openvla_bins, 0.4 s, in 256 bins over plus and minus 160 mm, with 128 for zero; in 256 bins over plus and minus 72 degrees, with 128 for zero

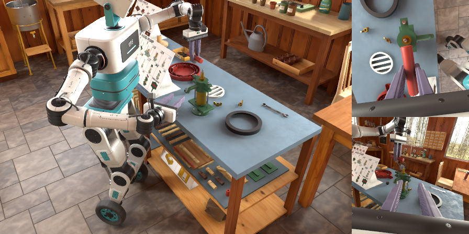R 4 -80 1297, 44 -41 80, 90 25 -37, 40. L 102 -320 1673, 1 81 59, -83 33 -44, 25. Base. Camera 1037, -1 -81 -59

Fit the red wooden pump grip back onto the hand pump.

128 128 128 128 128 128 79 132 130 125 128 128 128 1 128 128 128
